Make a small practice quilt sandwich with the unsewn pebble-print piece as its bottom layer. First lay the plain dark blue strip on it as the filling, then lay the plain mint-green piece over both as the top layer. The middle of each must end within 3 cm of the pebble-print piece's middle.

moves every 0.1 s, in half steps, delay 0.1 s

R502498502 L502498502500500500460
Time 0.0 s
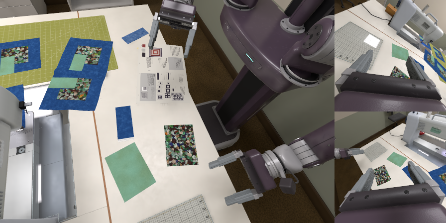C561 R507587346479552417403499524094e552500414 L545624263416546473455466583094e599531295

R501500506502500500500 L493500507510496501460
R501504510504502500500 L479504514524488500460
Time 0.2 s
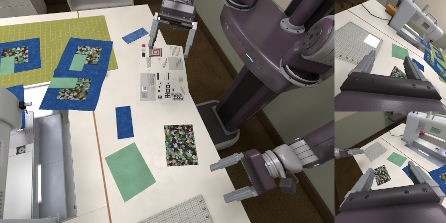C561 R507587347479553418403498524094e552499414 L545625263416547473454464581054e599530295

R500510520508502499500 L466508523538480501476
R499516530512504499500 L457512532550474502500
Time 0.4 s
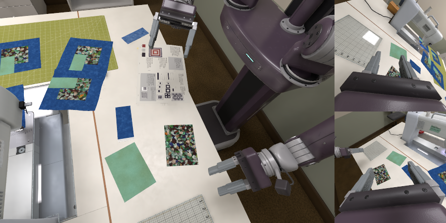C561 R507588348479555419403498524094e552499415 L541626266418550474448453571030e595529296

R499522538516506499500 L451514534556470501500
R500526542520506500500 L451514536558468501500
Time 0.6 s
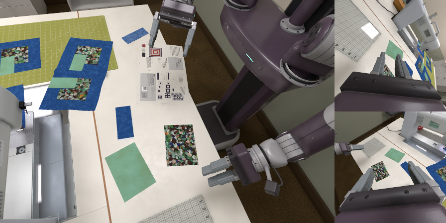C561 R506591352477560423404497526094e553499416 L536628269420556476441439553030e589528297

R502530550524506498500 L451514536558468501500
R501532554526508498500 L451514534556468499500
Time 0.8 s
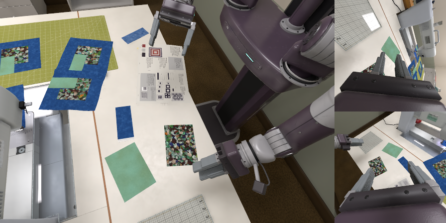C561 R506594357476566429404495528094e553498417 L530630273423560479436429530030e584527299

R501536558528510498500 L451512534556466499500
R501536560528510498500 L453512534554464499500
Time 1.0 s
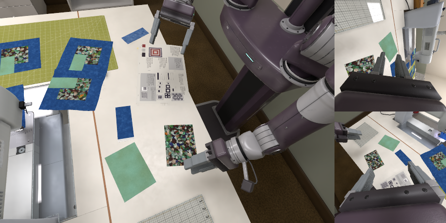C561 R506597362474572435405493530094e554497417 L525631275425564482434426512030e581527299

R503534560528508498500 L453514534554464497500
R503534558530508499500 L453512534555462495500
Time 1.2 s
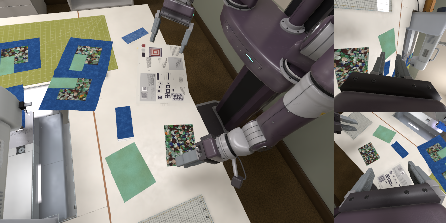C561 R506602370472580446406489533094e554497418 L519633280429569487433428480030e573527301

R501532556528508498500 L453512534553460494500
R502528552524508498500 L453514534551458492500
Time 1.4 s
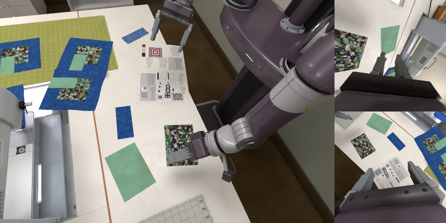C561 R506605375471584454407487534094e554497418 L514635283432572490435434462030e571526302

R502526546522508498500 L453514534551456490500
R503522538520506500500 L455514534547454490500
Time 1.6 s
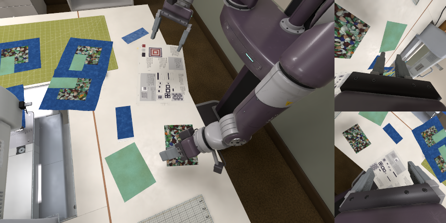C561 R506609382471589464408484536094e553497418 L508637287437578494444450434030e563527305

R503516530514504499500 L453514532541450487500
R502510520510502499500 L453514532537446485500
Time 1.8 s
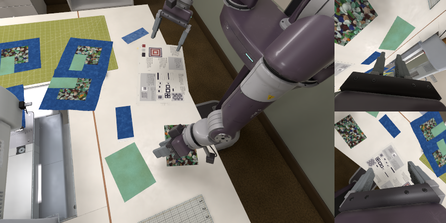C561 R507611385470591470409482536094e553498418 L502639291442581495456464418030e558527307

R503506512506502501500 L453516534533442485500
L453518534527438484500
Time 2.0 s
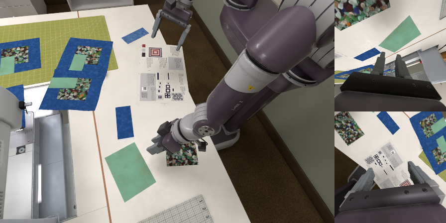C561 R507612386470591472409481537094e553498417 L497641294449586494474478406030e553528311

R502498502 L455518532521438486500
L455520530515436485500
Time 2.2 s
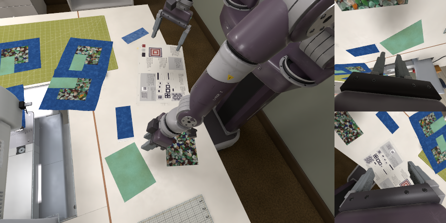C561 R507611386470591472409481537094e554498417 L491643298456589490496487401030e548531316

L449526534509446489500
L444532539501466494500
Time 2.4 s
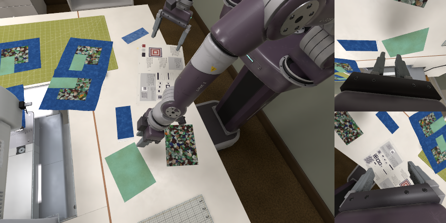C561 R507611386470591472409481537094e554498417 L486647301464592485518490402030e545537322

L440546539498482498500
L439556537502496502500
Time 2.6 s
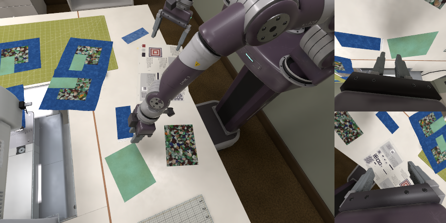C561 R507611386470591472409481537094e554498417 L481650305466592481524489404030e544541325

L445556531508504505500
L458546525515510507500
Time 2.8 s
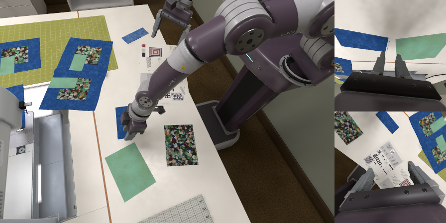C561 R507611387470591472409481537094e554498417 L474657309466593483525491404030e540550327

L475526514515510507500
L492508501
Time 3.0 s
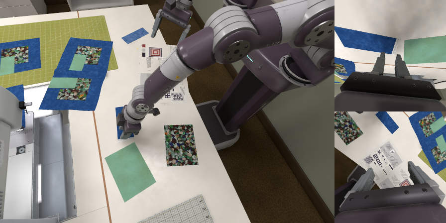C561 R506611386470591472409481537094e554498418 L470662312464593490522498403030e537556327

hold
hold
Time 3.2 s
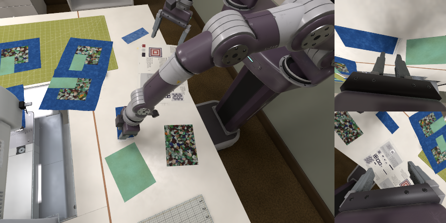C561 R507611386470591472409481537094e554498418 L469662312463592492521500402030e536557326

hold
hold
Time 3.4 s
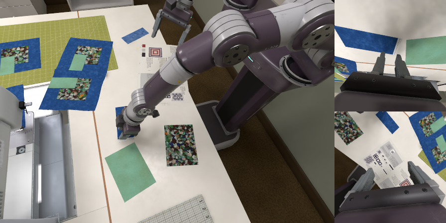C561 R507611386470591472409481537094e554498418 L469662312463592492521500402030e536557326

hold
L504496500
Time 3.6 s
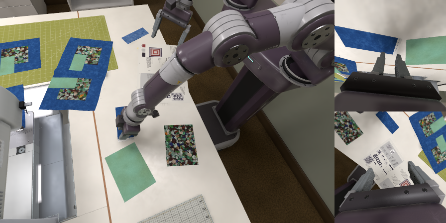C561 R507611386470591472409481537094e554498418 L469663311463592492521500402030e536557326

hold
hold
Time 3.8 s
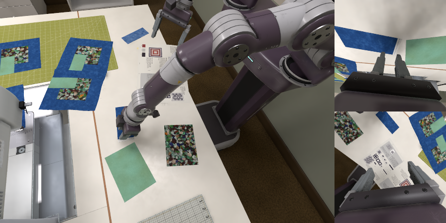C561 R507611386470591472409481537094e554498417 L469662312463592492521500402030e536557326

L500500500
L506514504
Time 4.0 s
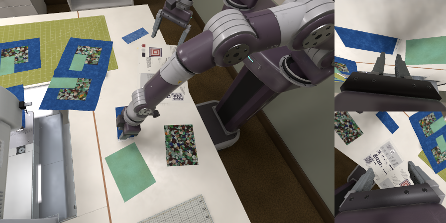C561 R507611386470591472409481537094e554498417 L469662312463592492521500402030e536557326

L513526509
L509526507
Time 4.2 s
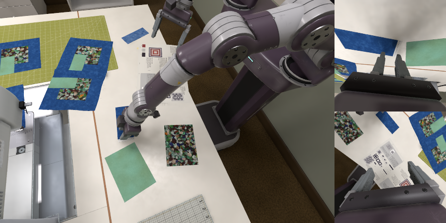C561 R507611386470591472409481537094e554498417 L470665312463592492521500402030e536558326

L504518502
L502512500
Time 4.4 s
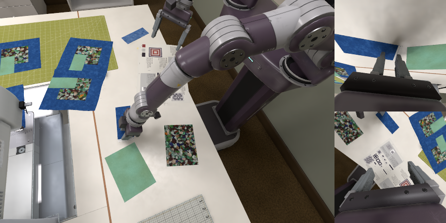C561 R507611386470591472409481537094e554498417 L471668313463592492521500402030e536561326

L502510500
hold
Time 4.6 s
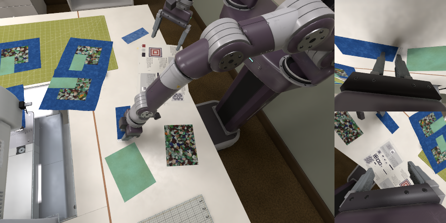C561 R507611386470591472409481537094e554498417 L471669313462592492521500402030e536562326

hold
hold
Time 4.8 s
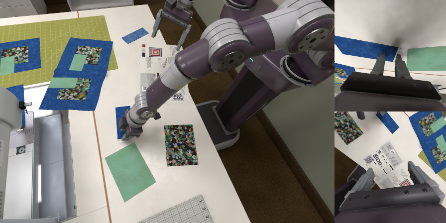C561 R507611386470591472409481537094e553498417 L471669313462592492521500402030e536562326

L504506502500500498490
L504506504500500498490
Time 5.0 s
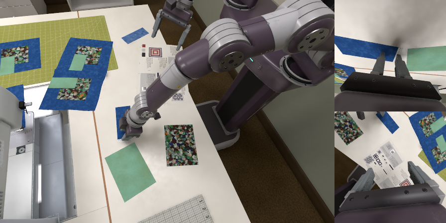C561 R507611386470591472409481537094e553498417 L471669313462592492521500402027e536562326

L502506504500500500490
L504506504500500500490
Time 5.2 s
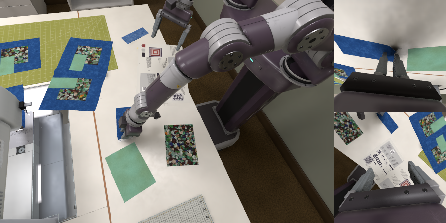C561 R507611386470591472409481537094e553498417 L470669313463592492521500402017e536562326

L504504502500500500495
L504500502500500498495
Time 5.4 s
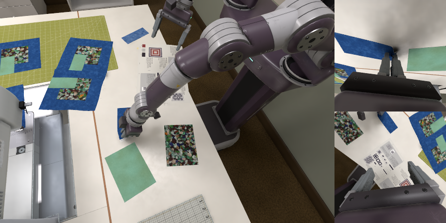C561 R507611386470591472409481537094e553498417 L470669313462592492521500402002e536562327

L504480502
L502454504500500500500
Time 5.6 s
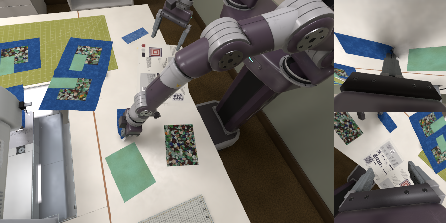C561 R506612386470591472409481537094e553498417 L471667314463593492521500402002e536560327

L501434506
L501432506
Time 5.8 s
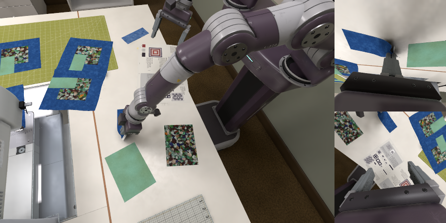C561 R506612386470591472409481537094e554498417 L470660314462592492521500402002e537554327

L502456504
L502484502
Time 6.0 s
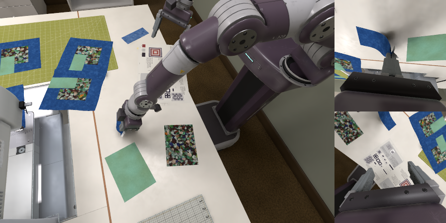C561 R507611386470591472409481537094e554498417 L470655315462592492521500402002e537551328

hold
hold
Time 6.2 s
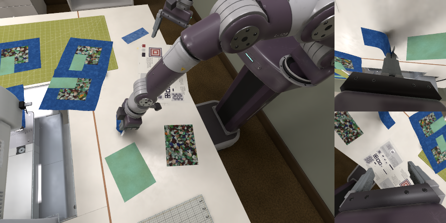C561 R507611386470591472409481537094e553498417 L471655315463592492521500402002e538549328

hold
L501468508
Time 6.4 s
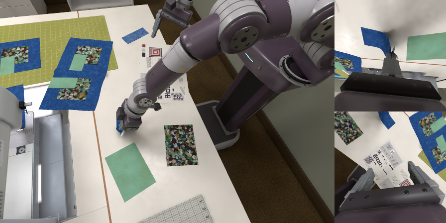C561 R506611386470591472409481537094e553498417 L470655315463592492521500402002e538549328

L499436514
L502416522
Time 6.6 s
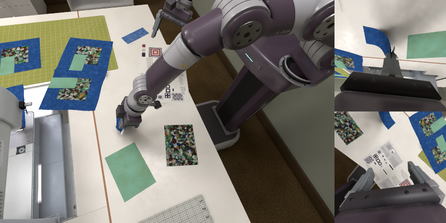C561 R507611386470591472409481537094e554498417 L470648316463592492521500402002e539544329

L514410527
L537418533
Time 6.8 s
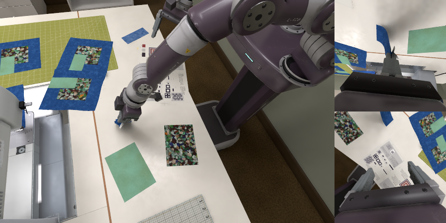C561 R507611386470591472409481537094e553498417 L471639319462592492521500402002e541535331

L561436539500502496500
L579456543500504496500
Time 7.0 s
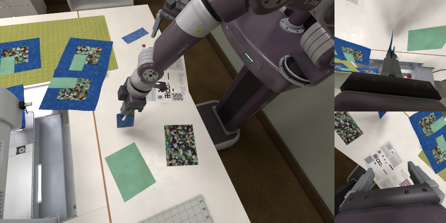C561 R507611386470591472409481537094e553498417 L478631323463592492520499402002e546527334

L589474542500506496500
L593486540502506496500
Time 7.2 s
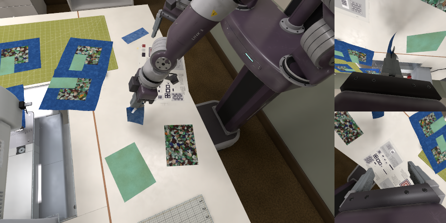C561 R507611386470591472409481537094e553498417 L487628328463593493518499402002e552520336

L595492540502504496500
L597498540500504496500
